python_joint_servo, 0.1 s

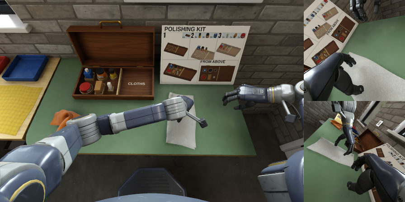R joints 85 50 -73 74 101 -88 -86, 421 -352 113, 11 27 -96, 34 89 30, 40, tips 15 19 124, 24 74 125, 7 75 125, -10 41 66, -22 39 60. L joints -3 40 -75 84 12 -67 46, 410 -151 48, 0 0 -100, -82 57 0, 68, tips 15 -5 124, 23 -88 125, 6 -88 125, -10 -40 66, -21 -39 59. Torso joints 631. Base. Head 0 59. Camera 101 -3 676, 52 0 -86, 0 -100 0
right.servo_j([1.479, 0.871, -1.275, 1.296, 1.765, -1.543, -1.510])
right.gripper.move(0.040)
right.move_thumb(0.015, 0.019, 0.124)
right.move_index(0.024, 0.074, 0.125)
right.move_middle(0.007, 0.075, 0.125)
right.move_ring(-0.010, 0.041, 0.066)
right.move_little(-0.022, 0.039, 0.060)
left.servo_j([-0.047, 0.691, -1.304, 1.458, 0.217, -1.176, 0.807])
left.gripper.move(0.068)
left.move_thumb(0.015, -0.005, 0.124)
left.move_index(0.023, -0.088, 0.125)
left.move_middle(0.006, -0.088, 0.125)
left.move_ring(-0.010, -0.040, 0.066)
left.move_little(-0.021, -0.039, 0.059)
torso.move(0.631)
base.move(0.000, 0.000, 0.000)
head.move(-0.001, 1.025)

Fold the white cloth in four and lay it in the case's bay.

right.servo_j([1.478, 0.873, -1.274, 1.294, 1.765, -1.544, -1.510])
right.move_ring(-0.010, 0.041, 0.065)
right.move_little(-0.022, 0.039, 0.059)
left.servo_j([-0.120, 0.673, -1.260, 1.432, 0.119, -1.260, 0.973])
left.move_index(0.023, -0.089, 0.125)
